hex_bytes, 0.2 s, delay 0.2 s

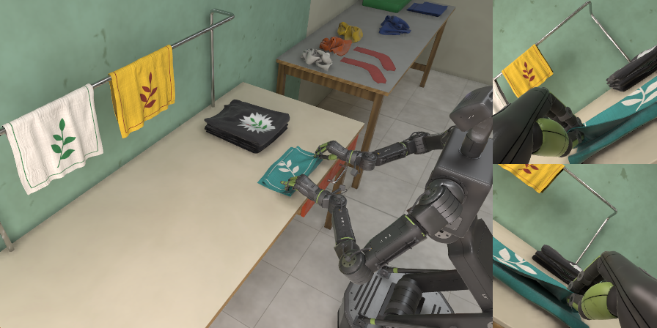R 358 1135 1457, -69 64 35, -57 -77 29, 0, tips 14 46 123, 22 51 126, 5 50 127, -13 47 122, -28 49 109. L 219 1133 1249, -60 63 48, 50 77 -39, 0, tips 15 -44 124, 22 -52 126, 5 -48 126, -12 -47 121, -28 -88 110. Base. Camera 1968, 2 63 77, 100 -3 0

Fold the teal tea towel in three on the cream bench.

800800800800800800FFF800800800800800800800800800800800800800800800800800800800800800FFF800800800800800800800800800800800800800800800800800800
